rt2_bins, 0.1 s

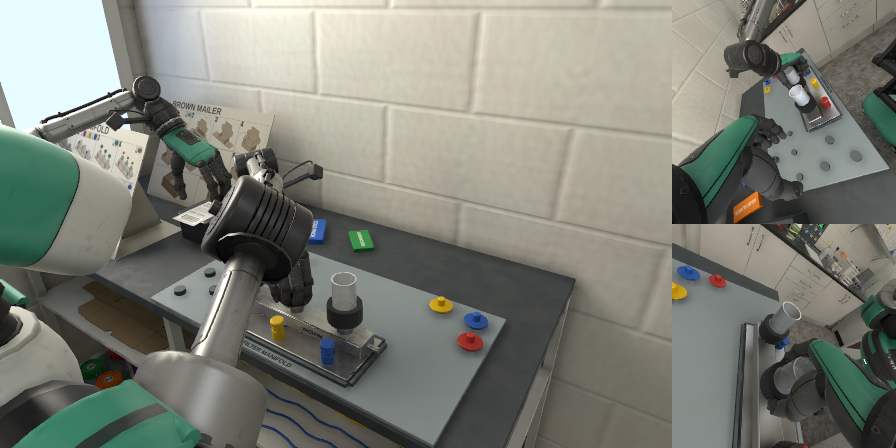R 496 40 95, 1 -1 -100, -47 -88 0, 52, tips 15 14 125, 21 82 125, 4 80 125, -13 75 122, -28 77 109. L 530 316 187, 1 1 -100, -20 98 0, 70, tips 15 -4 125, 21 -89 125, 4 -90 126, -13 -90 122, -27 -90 109. Base. Camera -6 -434 564, 71 54 -45, 59 -80 -2

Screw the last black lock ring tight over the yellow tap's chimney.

0 128 128 128 127 128 133 151 127 122 129 128 132 128 128 130 128 128 128 128 128 128 128 128 128 128 128 128 128 70 128 128 128 128 128 128 128 128 128 128 128 128 128 128 128 128 128 128
